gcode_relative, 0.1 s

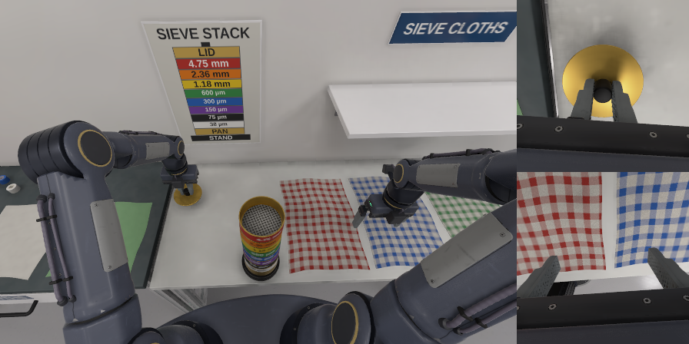R 329 -390 133, 0 0 -100, -8 -100 0, 110. L 560 194 62, 0 0 -100, -8 -100 0, 21. Base. Head -6 50. Camera 50 -9 751, 64 -7 -77, -11 -99 0

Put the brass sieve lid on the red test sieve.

T2 G91 G1 X-7.4 Y-7.1 Z18.0 A0.0 B0.0 C0.0 S9.1
